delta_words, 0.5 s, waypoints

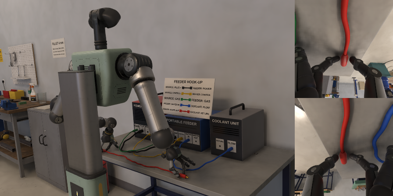R 135 659 1462, 31 91 -29, 70 -1 71, 27, tips 0 -23 145, 23 102 129, 0 22 146, -23 103 129. L -353 662 1945, -32 90 30, -70 -1 -71, 24, tips 0 24 144, 23 -99 132, 0 -18 145, -23 -100 132. Base. Camera 680, -1 16 99, 100 7 0

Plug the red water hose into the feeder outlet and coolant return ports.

R down 2 close 7t500504501i500501500m500496500r500500499 L right 1 down 2 away 1 tipaway 0 close 5t500495501i500497497m500501502r500497497 B500500500
